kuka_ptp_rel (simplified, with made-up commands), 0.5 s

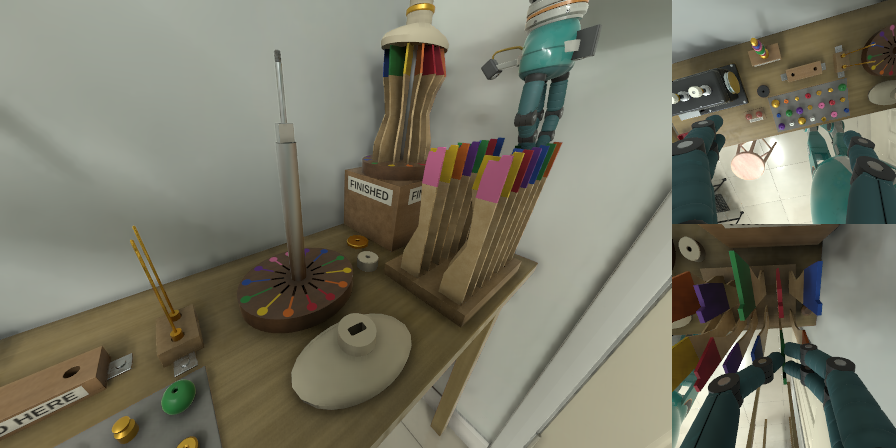R joints 90 87 -77 92 -80 95 -83, 447 -440 1008, -12 -10 -99, 30 -95 6, 0, tips 0 -9 145, 12 7 146, -12 7 146. L joints 93 97 -54 121 -64 102 -39, 340 322 1126, 1 0 -100, 0 -100 0, 126, tips 0 75 145, 12 -74 147, -12 -74 147. Torso joints 473. Base. Head -19 27. Camera 194 -30 1054, 84 -29 -45, -32 -95 0

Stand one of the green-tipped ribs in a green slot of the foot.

R: PTP_REL {A1 4.83, A2 0.35, A3 -1.20, A4 -1.38, A5 1.67, A6 3.53, A7 -0.72}
R: GRIP(0.1)
R: SET_thumb({thumb_x 0.0, thumb_y 1.0, thumb_z -0.7})
R: SET_index({index_x 0.0, index_y -1.2, index_z -0.4})
R: SET_middle({middle_x 0.0, middle_y -1.2, middle_z -0.4})
L: PTP_REL {A1 0.00, A2 -0.07, A3 -0.02, A4 -0.03, A5 -0.03, A6 0.01, A7 0.03}
